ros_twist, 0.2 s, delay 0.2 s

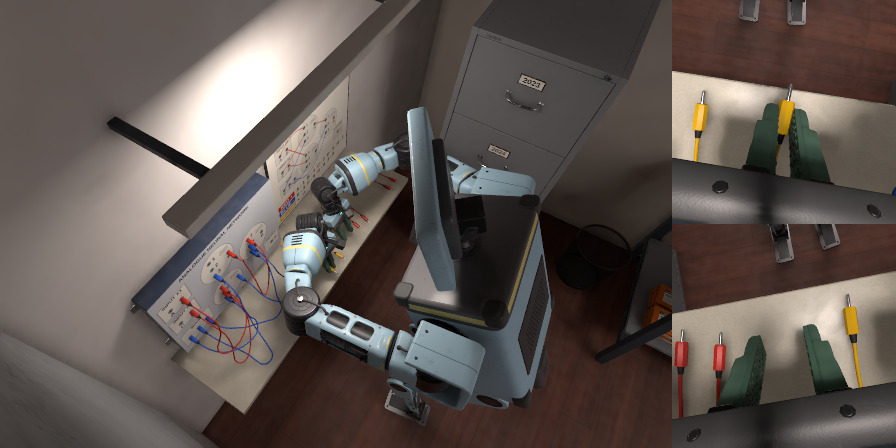R 463 -149 56, -44 3 -90, 6 100 0, 33. L 452 -1 63, -36 6 -93, 16 99 1, 11. Base. Camera 151 576 1346, 24 -48 -84, -89 -45 1

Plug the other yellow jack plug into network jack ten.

right_twist: {linear: {x: 0.001, y: 0.109, z: 0.007}, angular: {x: 0.00, y: 0.08, z: 0.04}}
right_gripper: {position: 0.033}
left_twist: {linear: {x: -0.009, y: 0.086, z: 0.045}, angular: {x: -0.02, y: -0.09, z: 0.00}}
left_gripper: {position: 0.000}
cmd_vel: {linear: {x: 0.000, y: 0.000}, angular: {z: 0.00}}
